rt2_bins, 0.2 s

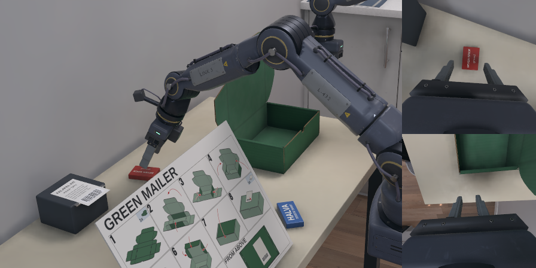R 483 -232 136, -3 13 -99, 99 12 -1, 31. L 709 253 64, 43 15 -89, 32 -95 -1, 72. Base. Camera -305 1340 832, 55 -71 -44, -81 -59 -6

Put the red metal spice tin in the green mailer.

0 128 128 128 128 128 128 182 139 130 125 127 127 129 88 128 128 128
